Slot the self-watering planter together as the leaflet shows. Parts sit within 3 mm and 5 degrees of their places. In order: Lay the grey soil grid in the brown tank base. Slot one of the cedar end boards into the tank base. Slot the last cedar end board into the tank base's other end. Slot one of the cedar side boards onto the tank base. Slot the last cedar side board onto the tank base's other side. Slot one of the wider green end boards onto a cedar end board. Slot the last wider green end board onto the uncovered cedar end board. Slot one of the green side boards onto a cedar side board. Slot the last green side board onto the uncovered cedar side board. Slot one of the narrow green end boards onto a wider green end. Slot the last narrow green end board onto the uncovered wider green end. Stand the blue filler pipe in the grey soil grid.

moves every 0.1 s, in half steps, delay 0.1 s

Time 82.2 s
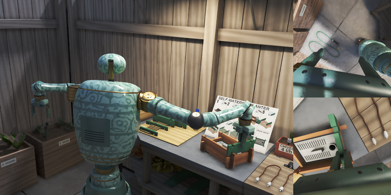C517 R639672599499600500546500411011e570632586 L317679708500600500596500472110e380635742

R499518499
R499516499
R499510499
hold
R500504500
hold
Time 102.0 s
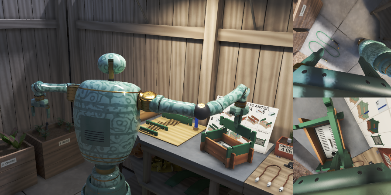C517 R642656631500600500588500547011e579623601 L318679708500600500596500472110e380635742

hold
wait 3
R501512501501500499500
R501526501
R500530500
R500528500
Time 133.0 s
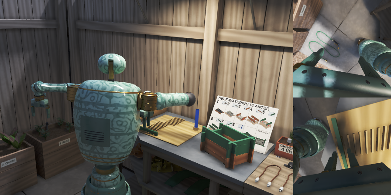C517 R505689699500600500564500577032e573629675 L317680708500600500596500472110e380635742

R503522497
R500526497
R499522499
R500516500
R500508500
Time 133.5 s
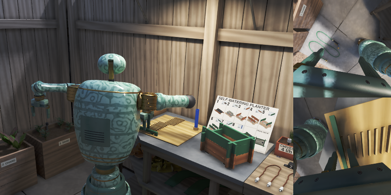C517 R505695699500600500564500577032e573633674 L317680708500600500596500472110e380635742

R500504500
hold
hold
R500500497500500500468
hold
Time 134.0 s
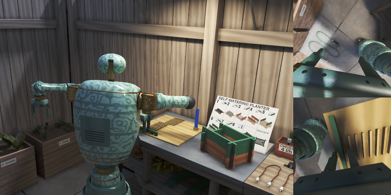C517 R505696699500600500564500577027e573634674 L317680708500600500596500472110e380635742

hold
R500498500
hold
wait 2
R500482500
R503464500
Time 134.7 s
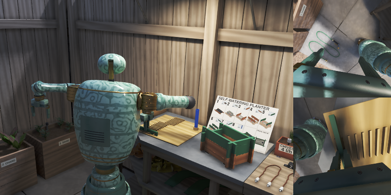C517 R505694699500600500564500577011e573633674 L317680708500600500596500472110e380635742

R513446499500506500500
R527438497500512500500
R550446495500522500500
R571460494499532499500
R584470493497538500500
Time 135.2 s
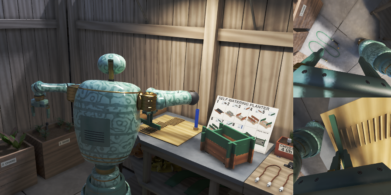C517 R515681698500600500575500566011e579623664 L317680708500600500596500472110e380635742

R588474492500538500500
R588474489500540500500
R587474487499540499500
R588472486499540499500
R584474485500538497500
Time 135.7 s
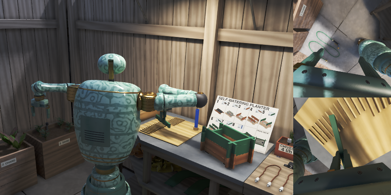C517 R538674695499600500593501536011e586620640 L317680708500600500596500472110e380635742

R583474480500540497500
R583474477499540499500
R580474474500540500500
R577474472500538500500
R577474469499538499500
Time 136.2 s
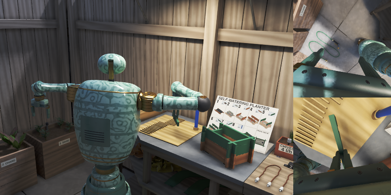C517 R559668689499600500600501501011e585620621 L317680708500600500596500472110e380635742

R578474466499538499500
R575474463499540499500
R571474459500540500500
R570474454499540499500
R570474451499540499500
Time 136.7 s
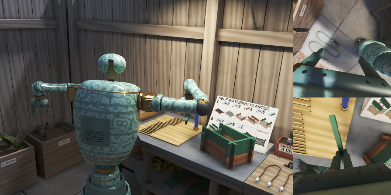C517 R579661679499600500594501466011e582621608 L317680708500600500596500472110e380635742

R568474450500538497500e487506463
R566474447500538497500e486510464
R566474444500538500500
R566474441500540500500
R563478438499540499500e483484464
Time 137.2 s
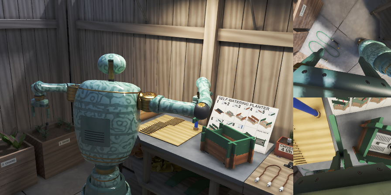C517 R596654665499600500576501435011e578622598 L317680708500600500596500472110e380635742

R562482437499540499500e483476467
R560488438499538499500
R554494444499534499500
R543502455499526499500e489488483
R528510468500518500500
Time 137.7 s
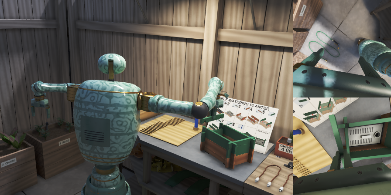C517 R611652650499600500552500415011e574618591 L318679708500600500596500472110e380635742

R516512482501512499500
R510512490
hold
R500502497500502500500
hold
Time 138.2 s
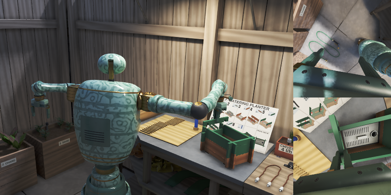C517 R613654648500600500547500412011e573618590 L317679708500600500596500472110e380635742

hold
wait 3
R499512499
R497526500500500503500
R499532499
R500530500
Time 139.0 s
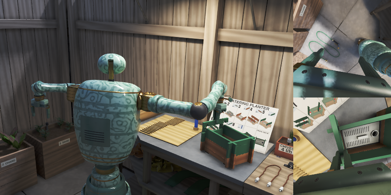C517 R613658648499600500547501412011e573619589 L317679708500600500596500472110e380635742

R499524499
R499520499
R500518500
R500518500
R500518500e500512500
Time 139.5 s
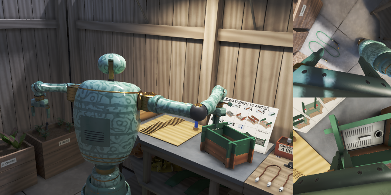C517 R613664648499600500547501412011e572621589 L317679708500600500596500472110e380635742

R499516499
R499510499
hold
hold
hold
hold
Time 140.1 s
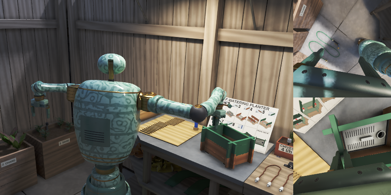C517 R613666648499600500547501412011e572622588 L317680708500600500596500472110e380635742

R500502500500500500511
R500496500
R500482500
R496462501
R487450509
R477448522500498500523
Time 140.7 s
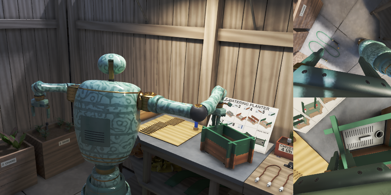C517 R612661648499600500547501412022e573619589 L317679708500600500596500472110e380635742

R457464545e511488517
R438482563500498500500e516498526
R431492578500498500500
R432496585500498500500
R442496593500496500500
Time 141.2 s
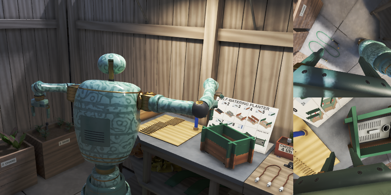C517 R599655663499600500548500412045e577617597 L317679708500600500596500472110e380635742

R453496599500496500500
R469496605500496500500
R485496607
R502496608501498499500
R516496608501496499500
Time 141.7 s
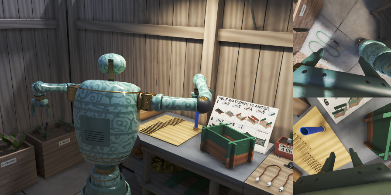C517 R590654689499600499550500414045e585620623 L317680708500600500596500472110e380635742

R525496603
R529500596e495504597
R526508572501498499500
R520512547
R515514525
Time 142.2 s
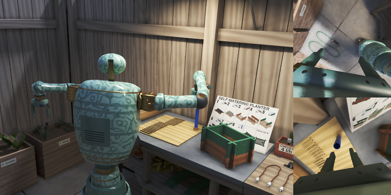C517 R596655713499600499553500415045e585622646 L317680709500600500596500472110e380635742

R509512513
hold
hold
hold
hold
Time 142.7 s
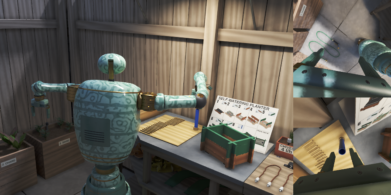C517 R597657716500600500553500415045e584623648 L317679708500600500596500472110e380635742

hold
R497514497
R496530496
R496534496
R499530499
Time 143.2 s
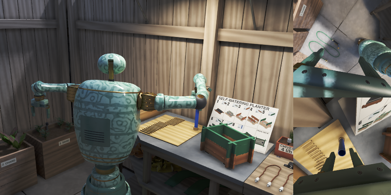C517 R597662715500600500553500415045e585625646 L317679708500600500596500472110e380635742

R499524499
R500516500
R499508499
hold
R501500499
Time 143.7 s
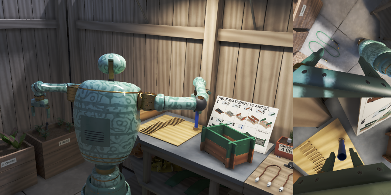C517 R597666715500600500553500415045e585626645 L317679708500600500596500472110e380635742

hold
R500500500500500500475
hold
hold
hold
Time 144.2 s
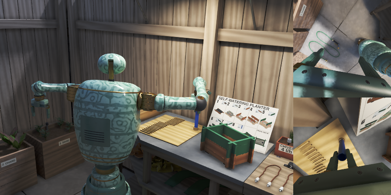C517 R597666715500600500553500415024e585627645 L317680708500600500596500472110e380635742

hold
R499498499500500500494
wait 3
R501484499
R499464499
R497440494
R492428486500502500500
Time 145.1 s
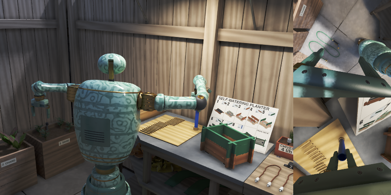C517 R596659715500600500553500415024e585624646 L317679708500600500596500472110e380635742

R480436458500508500500
R467448432500512500500
R459460412499514501500
R458466408499516501500
R464476424499514501500
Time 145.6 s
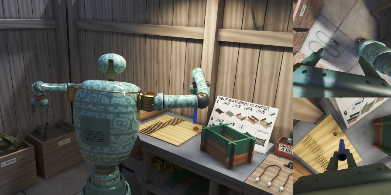C517 R588646698501600500544500410024e586618631 L317679708500600500596500472110e380635742

R475482444500510503500
R480486455499508501500
R483484456499508501500
R486486461499506501500
R491492478
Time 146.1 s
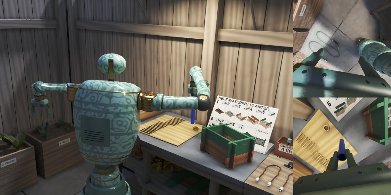C517 R583642685500600500537500407024e585618620 L317679708500600500596500472110e380635742

R496498493
hold
hold
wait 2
R500496500 L499496499
R499484499501500499500e499484496 L499484499e502482496
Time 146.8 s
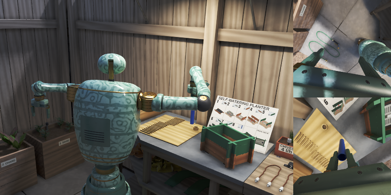C517 R583641685500600500536500407024e585618619 L317679708500600500596500472110e379635742

R500466497e497466494 L499468499e505464490
R499448496e497456497 L500452497503500500500e506450486
R499442496e497452500 L500444497e505444487
R500446500e497452500 L500446500e506446486
R501448501e497452500 L499450501e508450488
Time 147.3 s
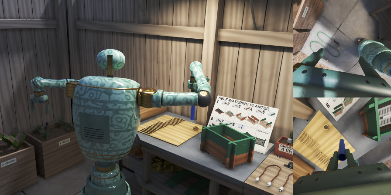C517 R583631684500600501536500407024e584607619 L317669708500600501596500472110e381622739

R500452500e499454501 L500454500e508456488
R500458500e499460501 L500458500e508458488
R499468501e499462499 L500468500e508470488
R500484503e499474499 L500482500497500500500e506484489
L500496500
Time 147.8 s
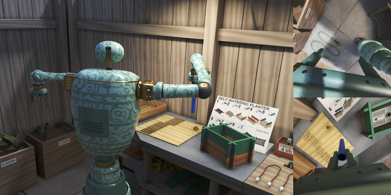C517 R583620685500600500536500407024e584596619 L317658708500600501596500472110e383613735

R500502500
hold
hold
R512498486500504500500
R529498473500510500500
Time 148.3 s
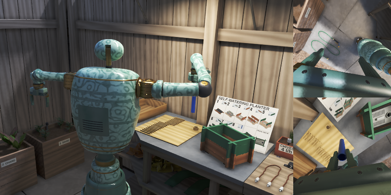C517 R583621685500600500536500407024e584596618 L317658708500600500596500472110e383613735

R550500454500514500500
R564500440500518500500
R573500429500522500500
R576502423500522500500
R574502420500522500500
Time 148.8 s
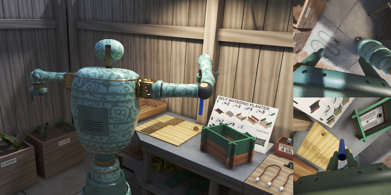C517 R598621671500600501521501402024e581596605 L317658708500600500596500472110e383613735

R571502418499522499500e483490450
R567500413499524499500e482482451
R564500410499524499500e479474451
R560500409499524499500e475472450
R557500406499524499500e477472458
